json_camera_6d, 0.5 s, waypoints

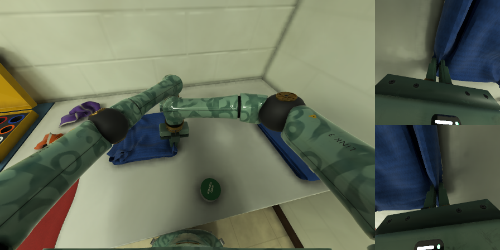R -62 86 565, -9 67 74, 98 -9 20, 8. L -90 -44 681, -12 58 81, -97 9 -21, 8. Base. Head 0 49. Camera 1301, 0 -66 -75
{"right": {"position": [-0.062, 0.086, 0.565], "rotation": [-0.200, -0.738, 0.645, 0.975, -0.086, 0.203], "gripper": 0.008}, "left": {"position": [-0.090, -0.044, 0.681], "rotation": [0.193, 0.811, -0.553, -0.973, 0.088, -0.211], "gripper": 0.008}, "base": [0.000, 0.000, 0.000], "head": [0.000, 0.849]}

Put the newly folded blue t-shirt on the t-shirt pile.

{"right": {"position": [-0.066, 0.078, 0.554], "rotation": [-0.203, -0.736, 0.646, 0.976, -0.099, 0.195], "gripper": 0.004}, "left": {"position": [-0.095, -0.053, 0.670], "rotation": [0.195, 0.811, -0.552, -0.975, 0.097, -0.202], "gripper": 0.006}, "base": [0.000, 0.000, 0.000], "head": [-0.002, 0.849]}
